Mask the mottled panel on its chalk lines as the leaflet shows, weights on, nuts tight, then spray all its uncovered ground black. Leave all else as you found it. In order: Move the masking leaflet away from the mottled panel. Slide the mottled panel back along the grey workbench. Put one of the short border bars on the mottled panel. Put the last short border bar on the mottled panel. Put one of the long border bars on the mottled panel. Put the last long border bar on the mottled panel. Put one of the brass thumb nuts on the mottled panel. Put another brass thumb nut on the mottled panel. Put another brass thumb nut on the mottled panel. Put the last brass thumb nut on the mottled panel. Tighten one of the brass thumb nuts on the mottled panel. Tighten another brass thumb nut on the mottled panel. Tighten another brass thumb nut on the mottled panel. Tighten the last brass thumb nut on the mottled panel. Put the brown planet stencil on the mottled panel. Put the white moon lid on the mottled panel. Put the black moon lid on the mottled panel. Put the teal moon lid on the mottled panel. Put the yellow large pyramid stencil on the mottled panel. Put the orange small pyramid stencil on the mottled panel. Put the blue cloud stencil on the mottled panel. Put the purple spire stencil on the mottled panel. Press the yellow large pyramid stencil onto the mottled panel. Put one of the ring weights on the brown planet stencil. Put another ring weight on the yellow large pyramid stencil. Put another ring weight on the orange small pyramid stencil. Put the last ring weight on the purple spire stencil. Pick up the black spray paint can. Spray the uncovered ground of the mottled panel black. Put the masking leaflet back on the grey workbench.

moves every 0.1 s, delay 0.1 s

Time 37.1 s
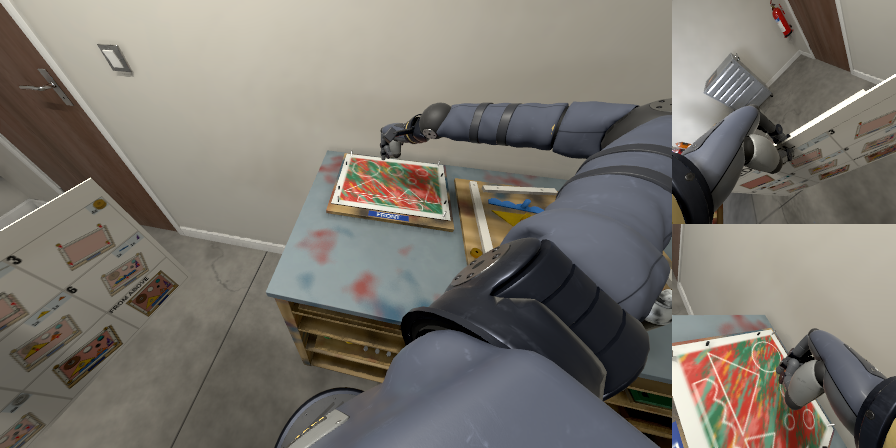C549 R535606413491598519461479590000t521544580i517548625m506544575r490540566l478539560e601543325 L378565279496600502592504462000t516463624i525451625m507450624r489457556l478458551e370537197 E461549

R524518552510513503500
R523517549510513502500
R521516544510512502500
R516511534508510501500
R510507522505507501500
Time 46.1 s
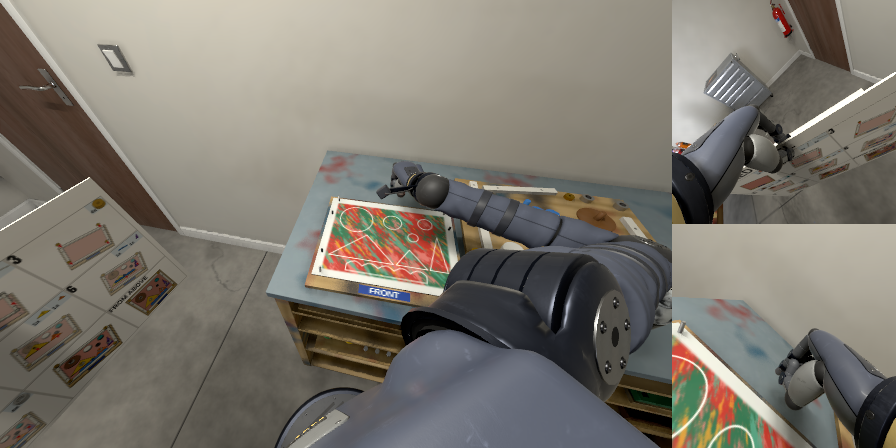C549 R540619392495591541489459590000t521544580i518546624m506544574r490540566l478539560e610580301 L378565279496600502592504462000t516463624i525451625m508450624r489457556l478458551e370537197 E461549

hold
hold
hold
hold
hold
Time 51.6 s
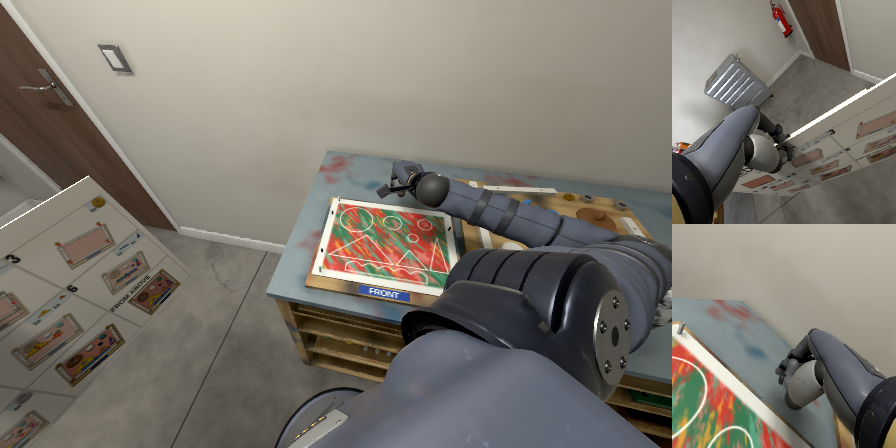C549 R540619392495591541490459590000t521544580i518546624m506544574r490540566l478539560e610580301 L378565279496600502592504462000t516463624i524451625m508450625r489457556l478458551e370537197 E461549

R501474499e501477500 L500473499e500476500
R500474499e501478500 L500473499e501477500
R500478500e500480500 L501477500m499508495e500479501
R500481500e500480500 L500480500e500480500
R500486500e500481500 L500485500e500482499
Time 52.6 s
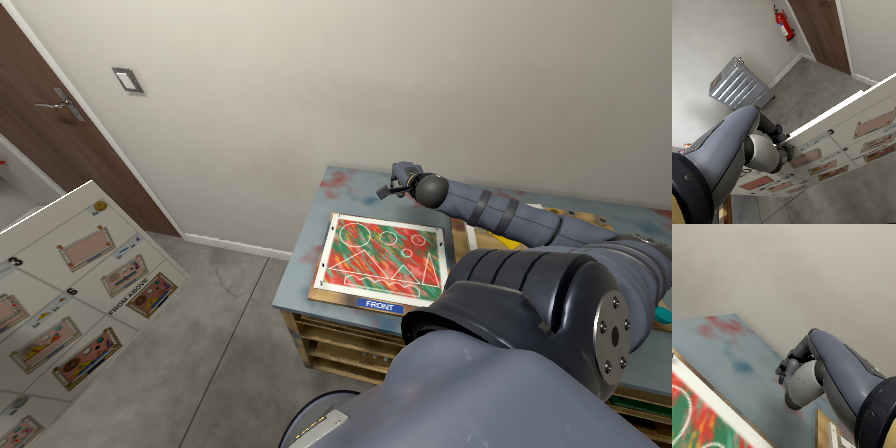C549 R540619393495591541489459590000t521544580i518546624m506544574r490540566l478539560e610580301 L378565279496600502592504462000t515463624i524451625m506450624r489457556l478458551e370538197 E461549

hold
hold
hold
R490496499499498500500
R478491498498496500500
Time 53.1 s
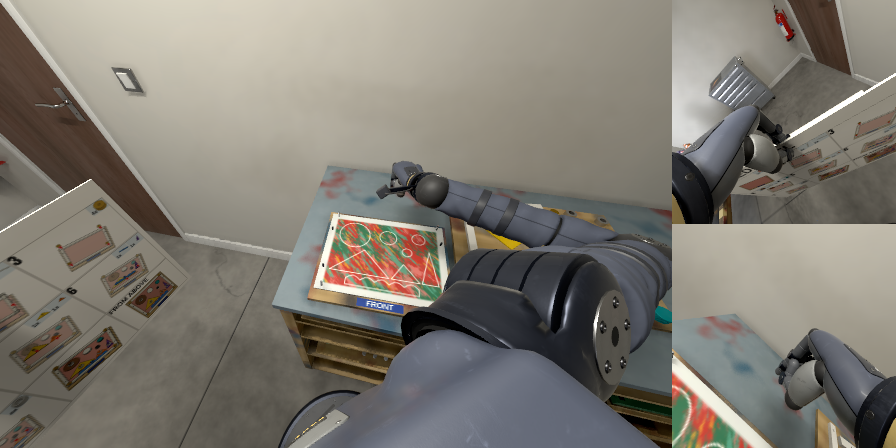C549 R540619393495591541489459590000t521544580i518546624m506544574r490540566l478539560e610579301 L378565279496600502592504462000t515463624i524451625m506450624r489457556l478458551e370537197 E461549

R464485497497494499500
R454482496497492499500e488468541
R455482496497492499500e486459542
R461484496496492499500
R463484496496492500500
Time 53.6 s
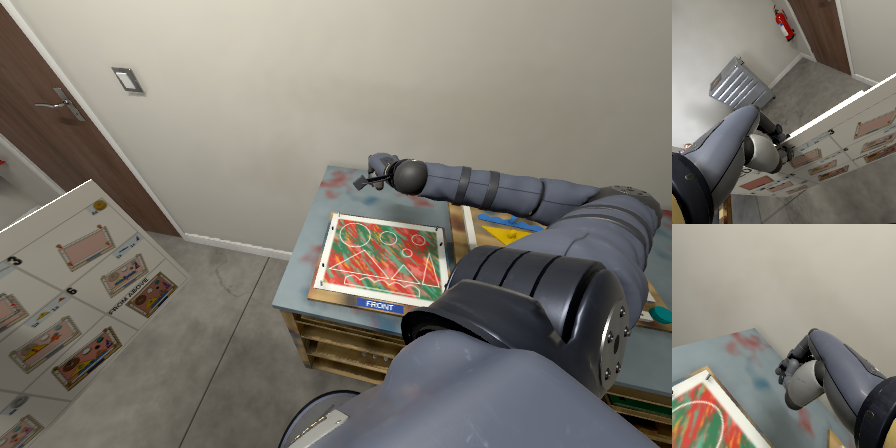C549 R521612391491593536478463590000t521544580i518546624m506544574r490540566l478539560e604566318 L378565279496600502592504462000t515463624i524451625m506450624r489457556l478458551e370537197 E461549

R461479495496490499500e468423535
R457472492494488498500e464425527
R461463488492484496500e473442511
R471456485491479495500e485451496
R492455485492479496500e501458482
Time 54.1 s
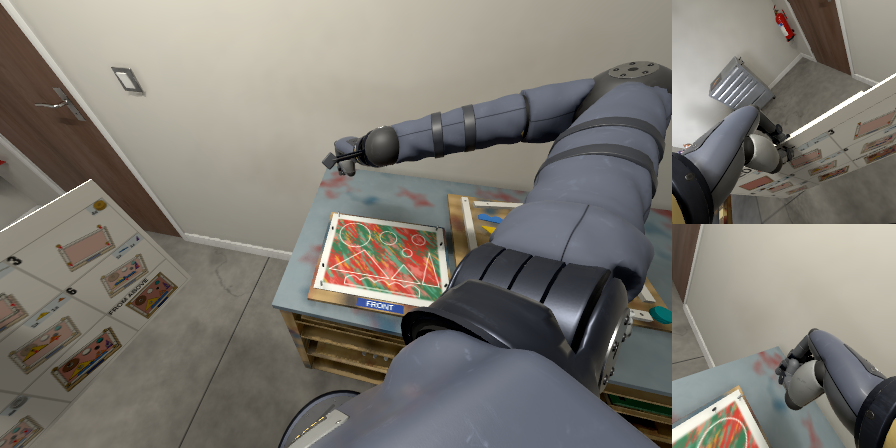C549 R499598386489597524458474587000t521544580i518546624m506544574r490540566l478539560e589531333 L378565279496600502592504462000t515463624i524451625m506450624r489457556l478458551e370537197 E461549

R511458485493481496500e512467473
R524463486494483496500e517475469
R535467488495485496500e524490467
R543471488495486496500e531508467
R548476487495487496500e531516468
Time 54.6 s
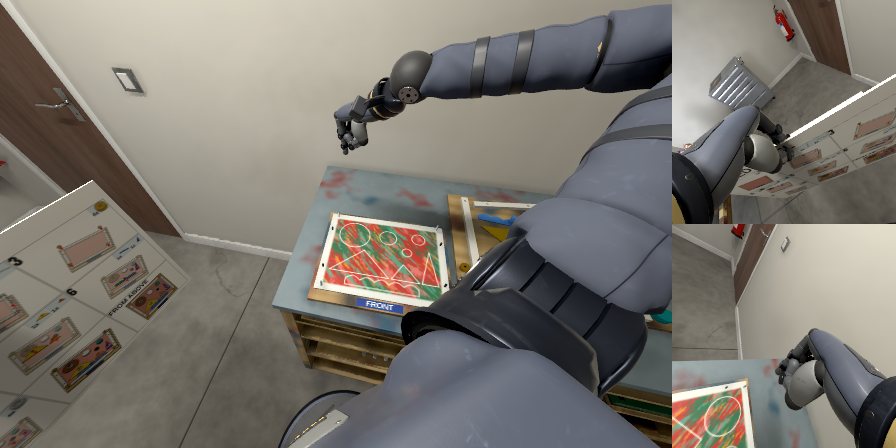C549 R505577378492599509430488570000t521544580i518546624m506544574r490540566l478539560e595515319 L378565279496600502592504462000t515463624i524451625m506450624r489457556l478458551e370537197 E461549

R551479488496488496500e526513469
R551481489497490495500
R548482490497491495500
R538487492497492496500
R526492494498494497500
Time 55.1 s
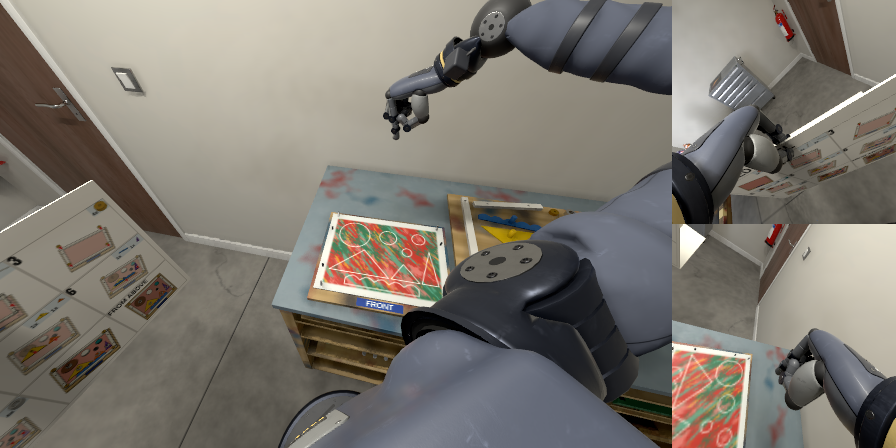C549 R532565372497600502417497555000t521544580i518546624m506544574r490540566l478539560e608520302 L378565279496600502592504462000t515463624i524451625m506450624r489457556l478458551e370537197 E461549

R513496497
hold
hold
R500501500
hold
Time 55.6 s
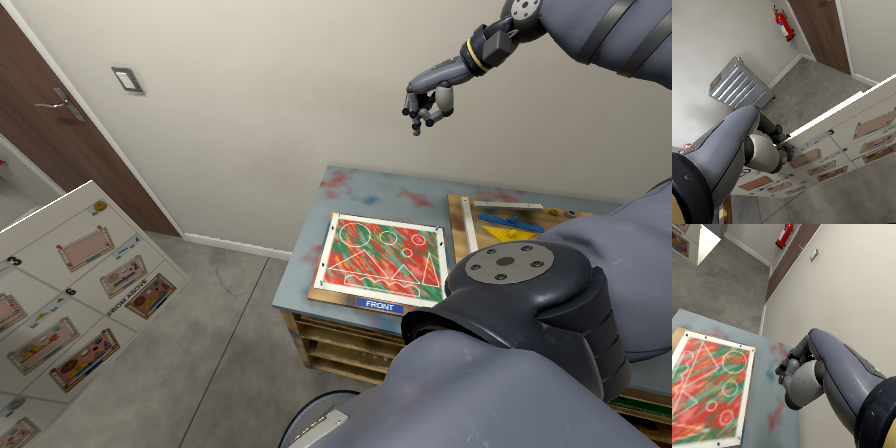C549 R539562371500600500414500551000t521544580i518546624m506544574r490540566l478539560e610521299 L378565279496600502592504462000t515463624i524451625m506450624r489457556l478458551e370537197 E461549

hold
hold
hold
hold
hold
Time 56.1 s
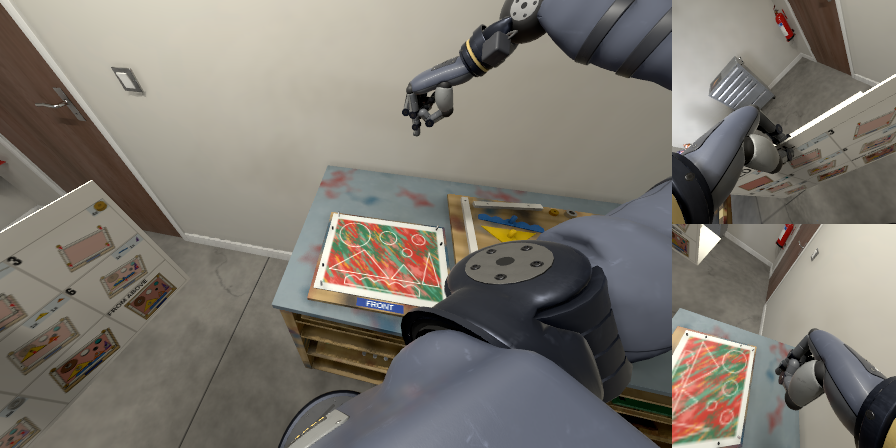C549 R539562371500600500414500551000t521544580i518546624m506544574r490540566l478539560e610521299 L378565279496600502592504462000t515463624i524451625m506450624r489457556l478458551e370537197 E461549

hold
hold
B500500498
B500500493
B500500485
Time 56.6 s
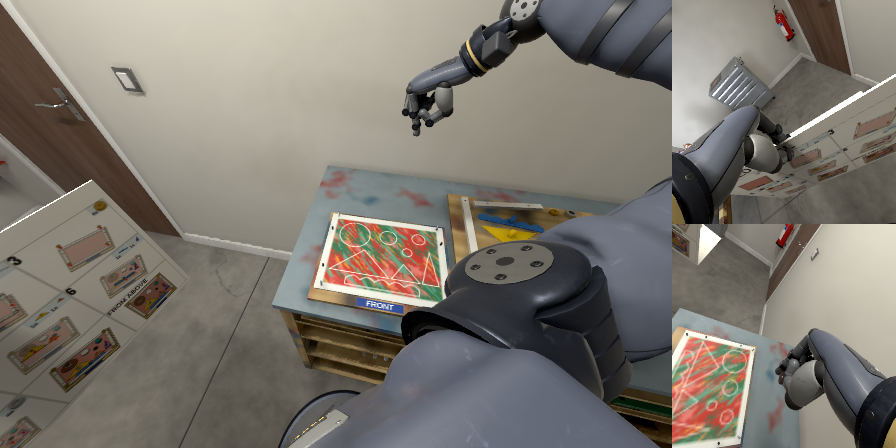C549 R539562371500600500414500551000t521544580i518546624m506544574r490540566l478539560e610521299 L378565279496600502592504462000t515463624i524451625m506450624r489457556l478458551e370537197 E461549

B500500477
R502500500 B500500470
L502498501 B500500464
R502500500 B500500457
B500500451
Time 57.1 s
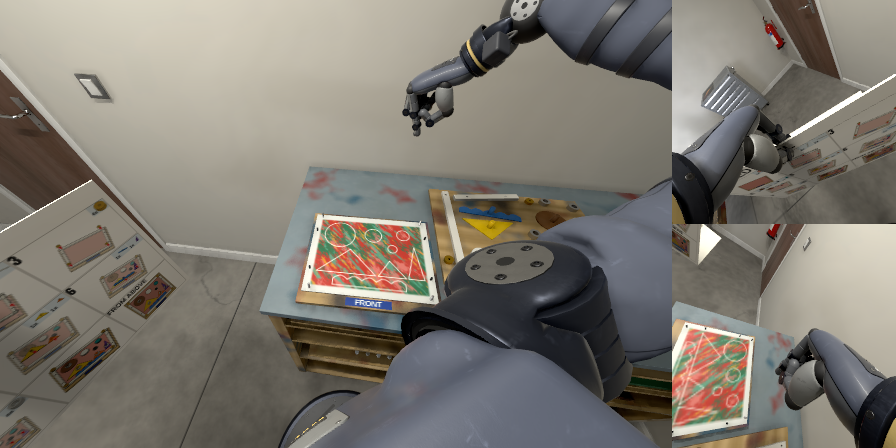C549 R539562371500600500414500551000t521544580i518546624m506544574r490540566l478539560e610521299 L378565280496600502592504462000t515463624i524451625m506450624r489457556l478458551e370537198 E461549

B500500445
R501499499 L501499500 B500500440
B500500435
B500500431
R502500500 B500500427
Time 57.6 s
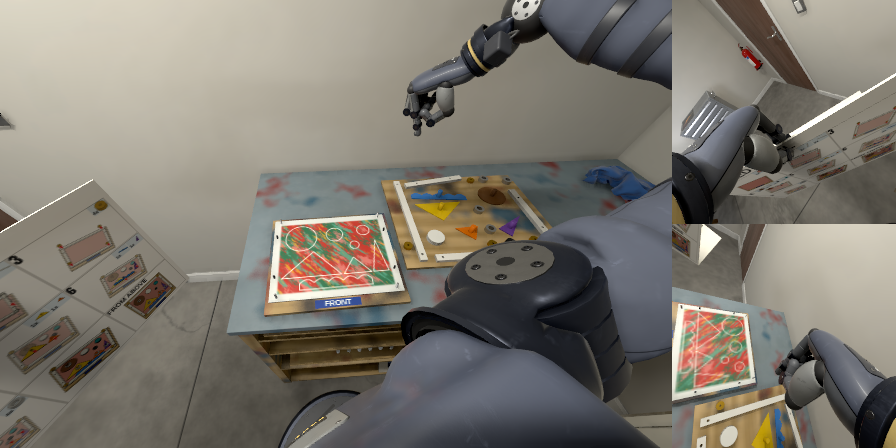C549 R540562371500600500414500551000t521544580i518546624m506544574r490540566l478539560e611521298 L379565280496600502592504462000t515463624i524451625m506450624r489457556l478458551e370537198 E461549

B500500423
L501499500 B500500421
B500500419
B500500417
B500500416
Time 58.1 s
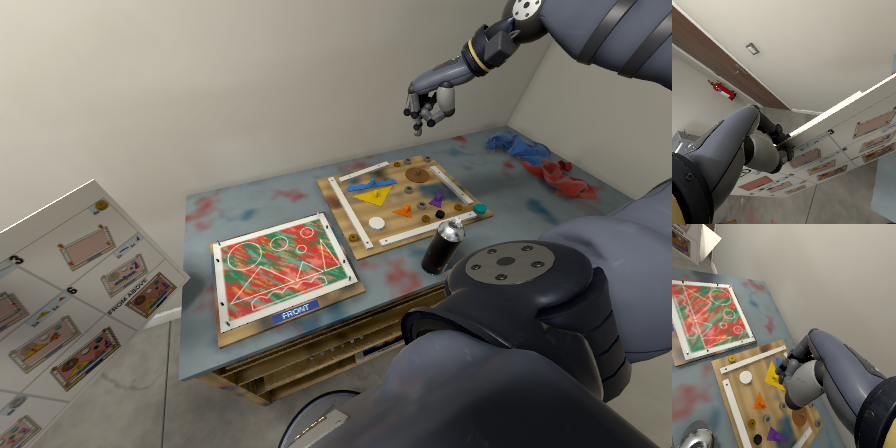C549 R540562371500600500414500551000t521544580i518546624m506544574r490540566l478539560e611521298 L379565280496600502592504462000t515463624i524451625m506450624r489457556l478458551e370537198 E461549

B500500417
B500500418
B500500419
B500500421
B500500423
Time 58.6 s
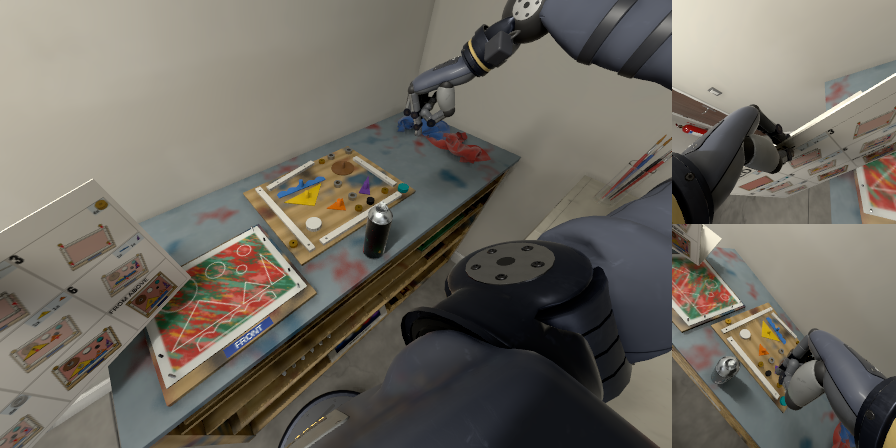C549 R540562371500600500414500551000t521544580i518546624m506544574r490540566l478539560e611521298 L379565280496600502592504462000t515463623i524451625m506450624r489457556l478458551e370537198 E461549

R500500499 B500500426
Lt501481492i499504498 B500500430
B500500435
B500500440
B500500446
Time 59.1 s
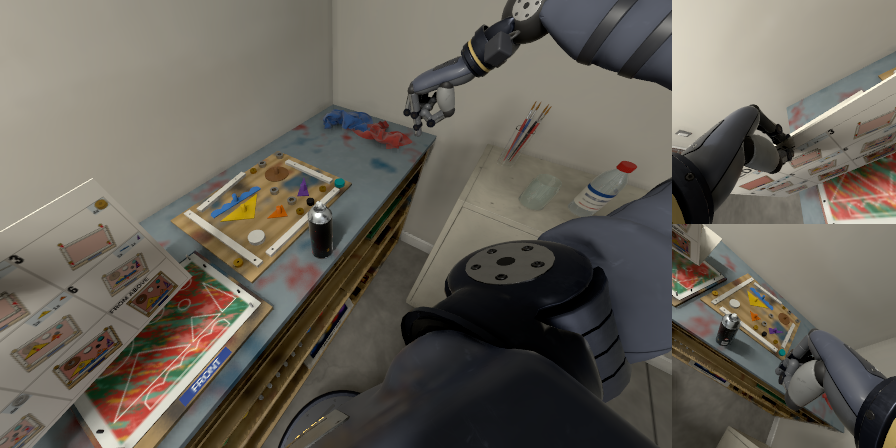C549 R540562371500600500414500551000t521544580i518546624m506544574r490540566l478539560e610521298 L379565280496600502592504462000t515463623i524451625m506450624r489457556l478458551e370537198 E461549

L499499499 B500500452
R499499500 B500500458
B500500464
L500499499 B500500471
B500500478
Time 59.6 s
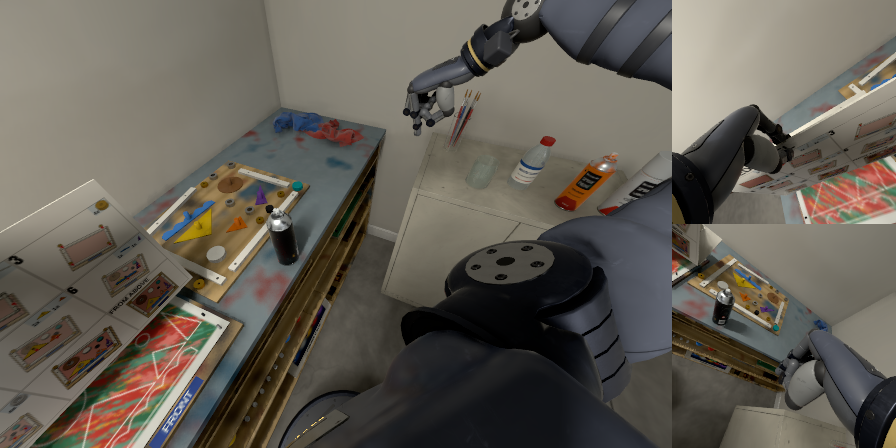C549 R540562371500600500414500551000t521544580i518546624m506544574r490540566l478539560e610521299 L378565280496600502592504462000t515463623i524451625m506450624r489457556l478458551e370537198 E461549

R499500499 B500500485
L499499498 B500500492
hold
L500499499
hold
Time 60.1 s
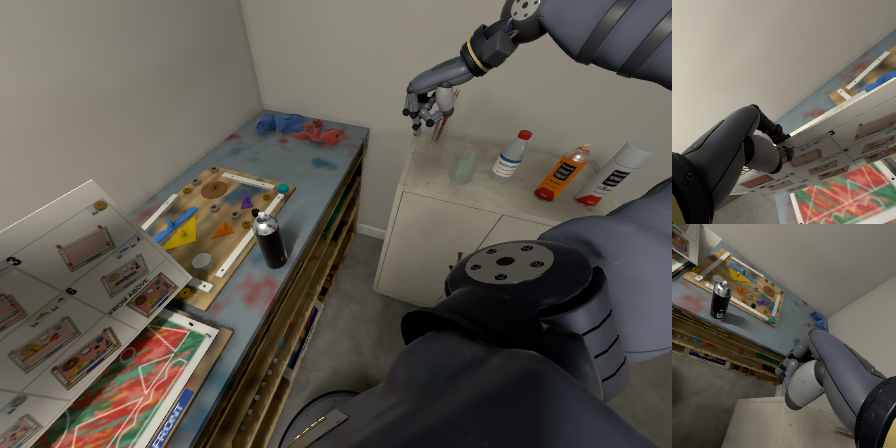C549 R539562371500600500414500551000t521544580i518546624m506544574r490540566l478539560e610521299 L378565279496600502592504462000t515463623i524451625m506450624r489457556l478458551e370537197 E461549

R500500500
hold
hold
hold
hold
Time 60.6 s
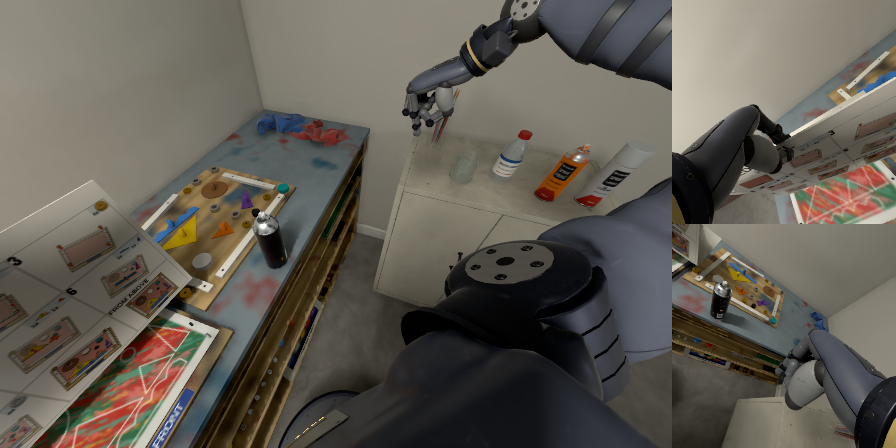C549 R539562371500600500414500551000t521544580i518546624m506544574r490540566l478539560e610521299 L378565279496600502592504462000t515463623i524451625m506450624r489457556l478458551e370537197 E461549

E511500
E535500
E567500
E599500
E624500
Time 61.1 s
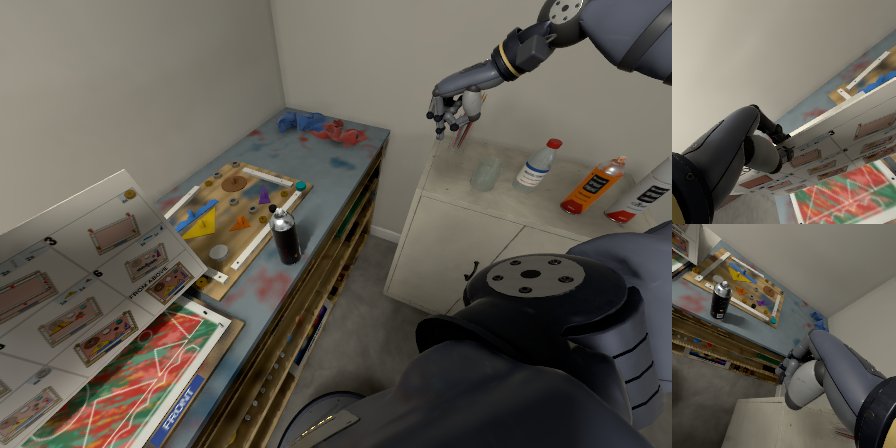C549 R556562365500600500421500561000t521544580i518546624m506544574r490540566l478539560e618521284 L385565294497600503587504451000t515463623i524451625m506450624r489457556l478458551e367537213 E468549

E638500
E638500
E624500
E599500
E564500
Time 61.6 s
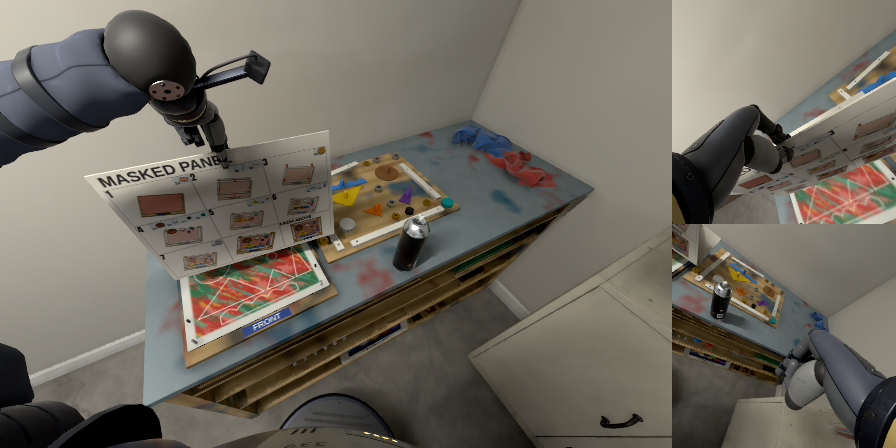C549 R629562296500600500479500598000t521544580i518546624m506544574r490540566l478539560e624521195 L452565352499600504535504406000t515463623i524451625m506450624r489457556l478458551e386537302 E508549

hold
hold
hold
hold
hold
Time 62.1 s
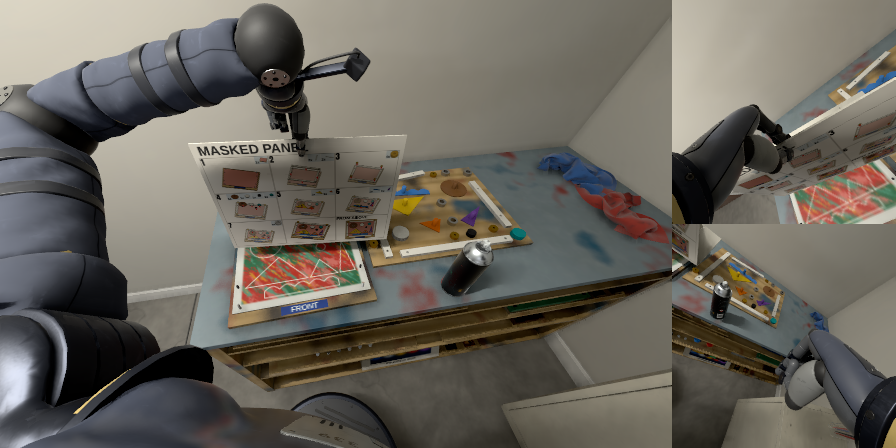C549 R640562265500600500501500600000t521544580i518546624m506544574r490540566l478539560e613521168 L480565359500600504513504401000t515463623i524451625m506450624r489457556l478458551e405537325 E521549

hold
hold
hold
Lm499509495
hold
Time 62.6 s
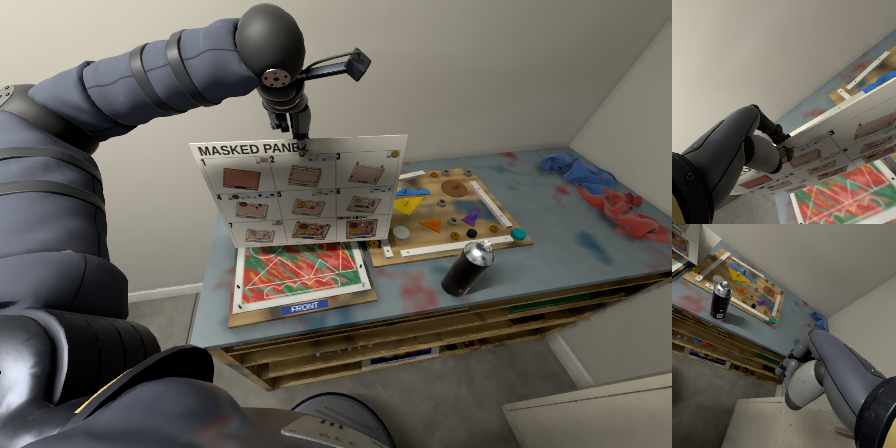C549 R640562265500600500501500600000t521544580i518546624m506544574r490540566l478539560e613521168 L480565359500600504513504401000t515463623i524451625m506450624r489457556l478458551e405537325 E521549

hold
hold
hold
hold
hold
